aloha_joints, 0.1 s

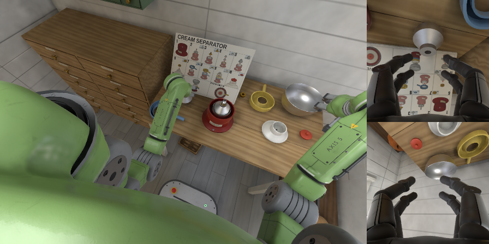R joints 15 -16 78 74 135 118 55, 576 -355 280, 59 -25 -76, 39 92 0, 47, tips 18 -31 146, 18 31 146, -18 31 147, -18 -31 147. L joints 1 -13 40 92 24 -98 -51, 589 233 109, 60 12 -79, -19 98 0, 58, tips 18 37 147, 18 -37 147, -18 -37 146, -18 37 146. Torso joints 662. Base. Camera 93 25 730, 44 19 -88, 40 -92 0
[0.018, -0.225, 0.700, 1.605, 0.413, -1.710, -0.892, 0.46, 0.018, 0.037, 0.147, 0.018, -0.037, 0.147, -0.018, -0.037, 0.146, -0.018, 0.037, 0.146, 0.265, -0.276, 1.358, 1.291, 2.358, 2.061, 0.969, 0.37, 0.018, -0.031, 0.146, 0.018, 0.031, 0.146, -0.018, 0.031, 0.147, -0.018, -0.031, 0.147, 0.662, 0.000, 0.000, 0.000]

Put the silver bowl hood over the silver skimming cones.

[0.023, -0.180, 0.656, 1.550, 0.385, -1.639, -0.921, 0.46, 0.018, 0.037, 0.147, 0.018, -0.037, 0.147, -0.018, -0.036, 0.147, -0.018, 0.036, 0.147, 0.265, -0.274, 1.357, 1.289, 2.358, 2.061, 0.969, 0.37, 0.018, -0.031, 0.146, 0.018, 0.031, 0.146, -0.018, 0.031, 0.146, -0.018, -0.031, 0.146, 0.662, 0.000, 0.000, 0.000]
